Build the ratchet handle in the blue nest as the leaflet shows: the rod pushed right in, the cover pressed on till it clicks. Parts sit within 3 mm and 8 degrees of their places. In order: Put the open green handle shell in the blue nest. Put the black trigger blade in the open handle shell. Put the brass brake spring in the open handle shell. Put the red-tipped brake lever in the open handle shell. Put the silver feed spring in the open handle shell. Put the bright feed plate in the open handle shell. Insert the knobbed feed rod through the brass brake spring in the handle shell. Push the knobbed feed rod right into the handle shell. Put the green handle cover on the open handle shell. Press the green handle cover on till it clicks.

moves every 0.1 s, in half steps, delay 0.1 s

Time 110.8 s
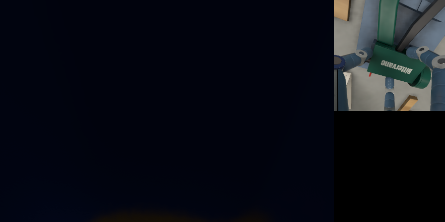C530 R407597414500600500404500529065t500461646i535521646m465521647e443490355

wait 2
Rt500503500i494499499m506497499
Rt500501500i498500500m502499500
Rt500499500i501500500m499500500
Rt500499500i501501500m499501500
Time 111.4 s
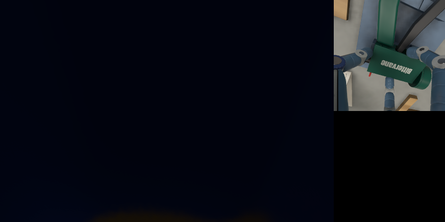C530 R407597414500600501404499529067t500459647i536521647m463522647e443490355

Rt500498500i502501500m499501500
Rt500498500m499501500
Rm499501500
Rt500498500
Rm499500500
R500492500m500499500
R500484500
R502482499e499494491
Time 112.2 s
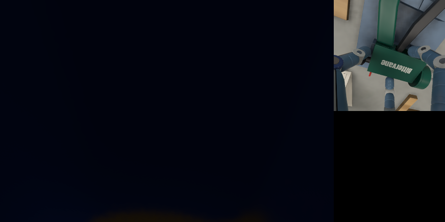C530 R407595414500600501404499529071t500456647i538522647m462522647e444489354

R500482500500502500500t500503500i498499500m502498500
R497486509500516500500t500505500i496497500m504497500
R495492518498532501500t500505500m505497500
R493498519498538501500t500505500i496497500m505498500
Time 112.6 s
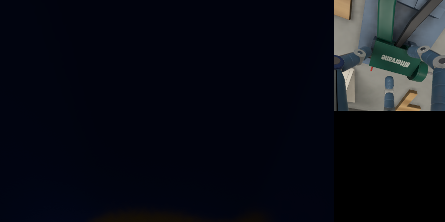C530 R406592415500600501407499538065t500460647i535520647m464520647e443490354

R493500519500536500500i497498499m504498499
R494502516500530500500t500510498i487493497m512493497
R498504511500522500500t500502499i497499499m503498499
R499508506500512500500t500499500i501501501m499501501
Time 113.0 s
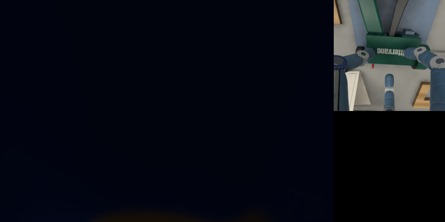C530 R405593419500600500420500559047t500468646i528516645m473516645e441493356

R498512501t500496501
R500516500m497502501
R502518499
R500520500
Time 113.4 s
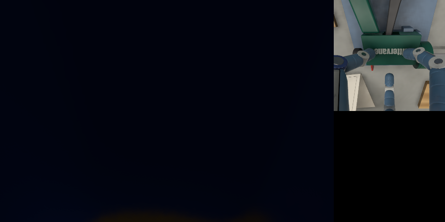C530 R405594419499600500422499562054t500465646i530517646m469518647e440494356

R500524500t500499501
R500526500
R500528500i502501502
Rt500498502
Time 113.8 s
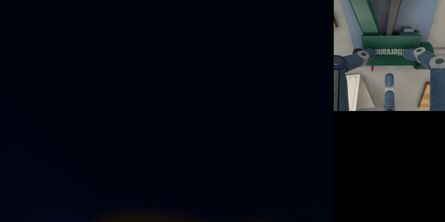C530 R405595419499600500422500562054t500465646i530518645m469518647e440495357

hold
hold
R500508500t500497502
R500486500i503500503
R501462497
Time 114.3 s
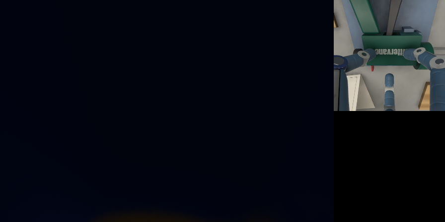C530 R405594419500600499422500562055t500464647i531518647m469518647e441494356

R499446491504500499500t500498500i502501500m498501500
R496446476t500493499i505503499m493504500
R493452459t500490499i508506499m490506500
R492458443e503460453
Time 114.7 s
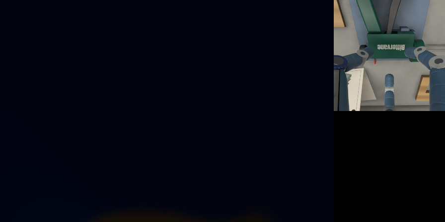C530 R404584416500600501422499562065t500459647i535520647m466520647e443487350

R490464437i505503499
R490472444
R495480463
R497490481m499500500
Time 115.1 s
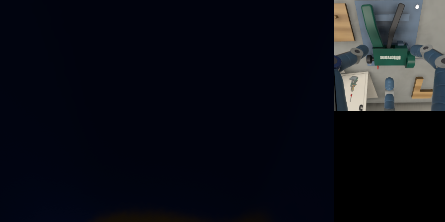C530 R402576404499600502422499562079t500453647i541524647m459524647e445479341

hold
R500500500
hold
hold
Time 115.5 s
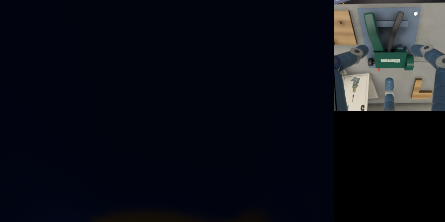C530 R402576402500600501422499562079t500452647i542524646m459524647e445479340

hold
hold
hold
hold
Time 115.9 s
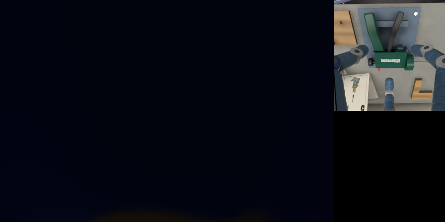C530 R402576402500600501422499562079t500452647i542524646m459524647e445479340

hold
hold
hold
hold
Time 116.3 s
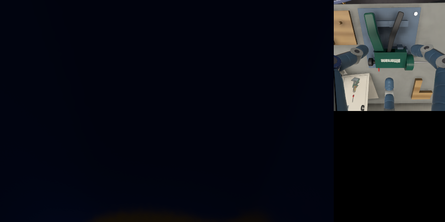C530 R402576402500600501422499562079t500452647i542524646m459524647e445479340

done
